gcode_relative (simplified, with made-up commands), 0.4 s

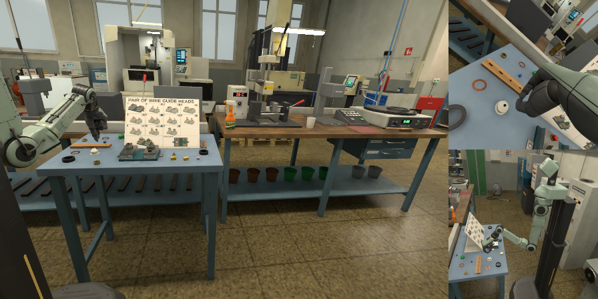R 519 -86 954, 0 0 -100, 100 8 0, 2, tips 19 41 149, 21 71 150, 8 54 76, -14 51 67. Base. Camera -602 -560 1320, 92 -16 -37, -15 -99 5

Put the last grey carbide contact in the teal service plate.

G91 G1 X-16.6 Y-27.7 Z4.9 A0.1 B-0.1 C-16.2 S0.0
